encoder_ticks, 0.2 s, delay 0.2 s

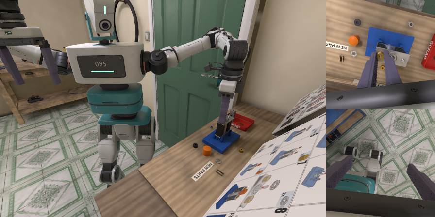R joints 132 44 -87 114 -48 105 -103, 304 -165 1158, 0 0 -100, 0 -100 0, 128. L joints 48 117 -48 117 107 -85 71, 265 512 983, 0 0 -100, -90 43 0, 15. Torso joints 343. Camera 784 307 1309, -88 -6 -48, -5 100 -2
3549,2548,1057,3349,1503,3240,877,128,2596,3378,1502,3378,3268,1083,2851,15,343

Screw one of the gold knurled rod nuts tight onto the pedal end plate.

3549,2548,1057,3348,1503,3241,877,128,2655,3354,1474,3378,3246,1046,2275,0,342
